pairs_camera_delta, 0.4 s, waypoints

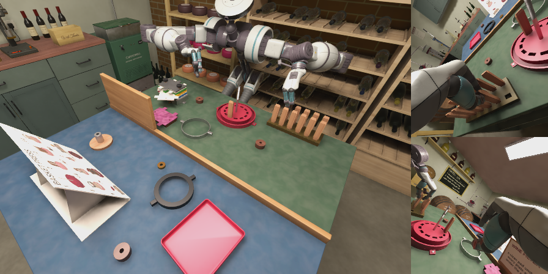R -38 -358 1082, 22 97 -2, 23 -7 -97, 24, tips 21 27 153, 22 89 154, 8 54 93. L 421 -158 986, 20 85 49, 53 -52 68, 0, tips 22 -46 153, 24 -72 155, 9 -54 90. Base. Camera 660, 1 -74 -67

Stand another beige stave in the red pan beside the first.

R: position x=+0 y=+0 z=+0 grip=-1 thumb thumb_x=+0 thumb_y=+0 thumb_z=+0 index index_x=+0 index_y=+0 index_z=+0 middle middle_x=+0 middle_y=+0 middle_z=+0 | L: position x=-9 y=-19 z=-8 rotation rx=+0.0 ry=-0.8 rz=-0.8 grip=+1 thumb thumb_x=+2 thumb_y=-18 thumb_z=-6 index index_x=+3 index_y=+17 index_z=-6 middle middle_x=+0 middle_y=+0 middle_z=-6 | base forward=+0 left=+0 turn_left=+0.0
